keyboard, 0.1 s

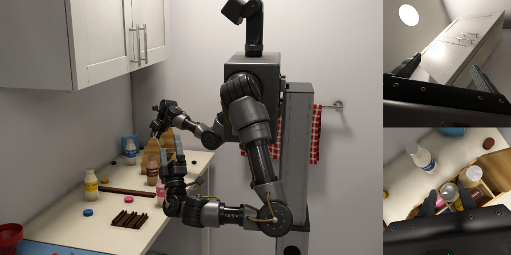R -202 665 2114, -39 87 31, 62 -1 79, 47. L -79 444 1331, -14 -77 63, -44 62 66, 110. Base. Camera 824, 0 28 96, 100 1 0

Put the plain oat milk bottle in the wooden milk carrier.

R> a15 r10 w3 q3 z23
